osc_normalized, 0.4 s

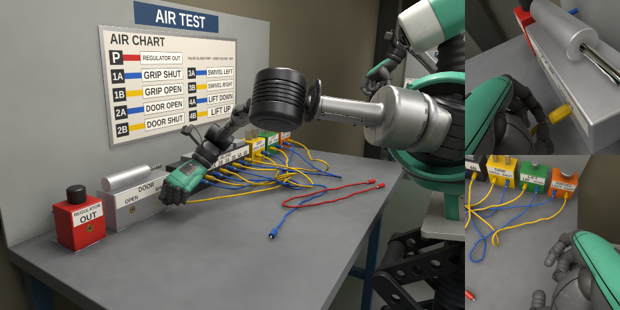R 307 -423 283, -18 40 -90, 93 -21 -29, 20, tips 16 22 106, 17 72 108, 6 43 74, -10 40 66, -22 40 59. L 647 308 32, 33 1 -94, -5 -100 -2, 0, tips 17 -36 106, 19 -52 107, 7 -44 64, -10 -41 57, -21 -40 52. Base. Camera 35 917 404, 54 -80 -27, -83 -56 0

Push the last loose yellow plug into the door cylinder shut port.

[0.000, 0.000, 0.000, 0.000, 0.000, 0.000, 0.57, 0.000, 0.000, 0.000, 0.000, 0.000, 0.000, 0.000, 0.000, 0.000, 0.000, 0.000, 0.000, 0.000, 0.000, 0.000, -0.026, 0.002, 0.000, 0.000, 0.000, 0.000, 1.00, 0.000, 0.000, 0.000, 0.000, 0.000, 0.000, 0.000, 0.000, 0.000, -0.001, -0.009, -0.010, -0.003, -0.006, -0.006, 0.004, 0.000, -0.001]
